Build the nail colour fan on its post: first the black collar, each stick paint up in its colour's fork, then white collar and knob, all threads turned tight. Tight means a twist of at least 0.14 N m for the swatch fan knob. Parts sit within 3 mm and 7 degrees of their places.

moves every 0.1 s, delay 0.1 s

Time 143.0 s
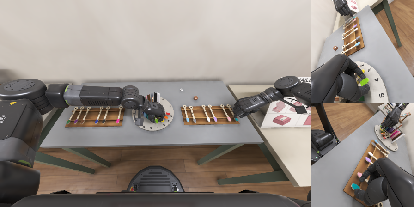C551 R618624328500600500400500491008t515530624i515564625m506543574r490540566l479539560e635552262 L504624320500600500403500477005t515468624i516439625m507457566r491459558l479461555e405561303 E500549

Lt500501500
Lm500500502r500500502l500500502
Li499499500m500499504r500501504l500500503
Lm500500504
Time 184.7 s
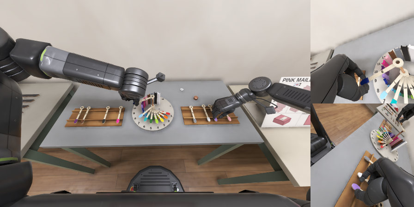C551 R588624327500600500400500490009t515529624i515564626m507544574r490540566l479539560e634552263 L478599332500600499551500414003t515467624i516441625m507456566r490460559l479462555e415528304 E500549

L499502499
hold
hold
hold
Rt500498500i500502499 L499510499
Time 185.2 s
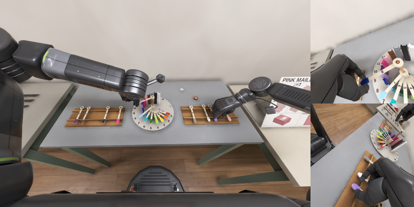C551 R589624327500600500400500491009t515529624i515564626m507544574r490540566l479539560e634552263 L478600332500600500551500414003t515467624i516441625m507456566r490460559l479462555e415528304 E500549

R499499499 L500520500500501500500e505508505
R499503499 L499527500
R499508499 L499526500
R499512499 L499527499
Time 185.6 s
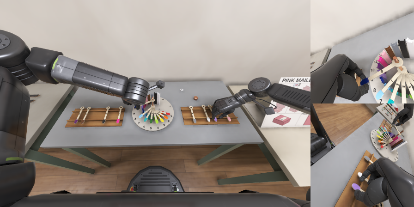C551 R589626327500600500400500491012t515528624i515565625m507544574r490540566l479539560e634552264 L478608332500600499550500414003t515467624i516441625m507456566r490460559l479462555e416531306 E500549

R499511499 L499525499
R499507499 L499519499
R499504499 L499513499
hold
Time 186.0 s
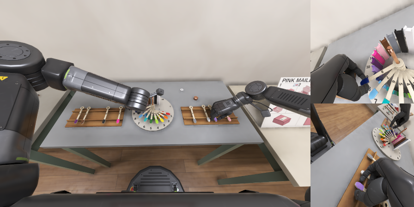C551 R588630327500600500400500490012t515527624i515565625m507544574r490540566l479539560e633553265 L478618332500600499550500414003t515467624i516441625m507456566r490460559l479462555e418539308 E500549

hold
L499499499
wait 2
Rt500505500i499498501 Lt501494498i501506498l500501500
Lt499500500i500501500l500500501
Rt500505500i500497500 Lt500501500i500499500l500499500
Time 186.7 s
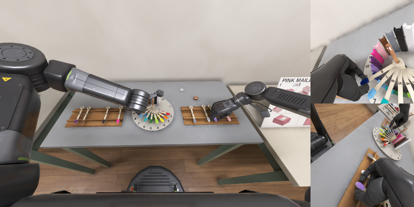C551 R588630327500600500400500490011t515528624i515565625m507544574r490540566l479539560e633554265 L478618332500600499550500414003t515467624i516441625m507456566r490460559l479462555e418539308 E500549

Rt500504500i501494500 Lt500501500i500498500l500499500
Rt500504500i501494500 Lt501502500i500498500
Rt500504500
Rt500503499i500497499l500500499 Lt500501500
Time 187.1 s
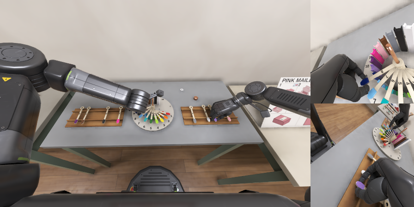C551 R588630327500600500400500490004t515533624i516561626m507544574r490540566l479539560e633554265 L478618332500600499550500414006t515469624i516439626m507456566r490460559l478462555e418539308 E500549

Rt501508497i501492497m500500498r500501498l500500498 Li500498500m500501503r500500502l501500502
Rt502512495i502489495m500500497r500500497l500500497 Lm500501505r500500504
Rt502512496 Li499498500r500501504
Rt501513496i502488496m500500497r500500497l501500497 Lm499500505r500500502l500500502
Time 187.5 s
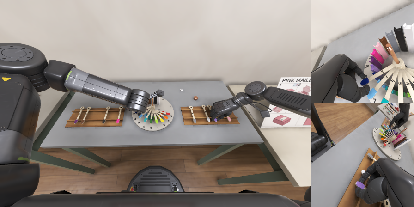C551 R588630327500600500400500490003t515534624i516560625m507544572r490540564l479539558e633554265 L478618332500600499550500414008t515470624i516437626m507457569r490460561l479462556e418539308 E500549

Rt501512497m500500497r500500497 Lm499500502r500500502
Rm500500497l501501498 Lm500500502r500500502
Rm500500497r500500497l500500498 Lm500499502r500500502l501499501
Lr500500502
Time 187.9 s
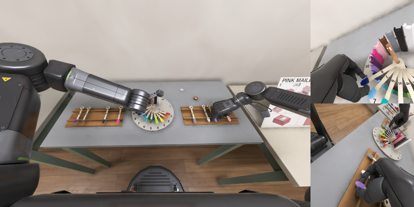C551 R588630327500600500400500490002t515534624i516560625m507544569r490540561l479540555e633554265 L478618332500600499550500414008t515470624i515436626m506457572r490460564l478462558e418539308 E500549

Rm500500497r500500498l501499500 Ll500499501
Lr500499501l500500501
hold
Rl501499501
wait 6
R499489499 L499495499
R499477499500501500500 L499489499
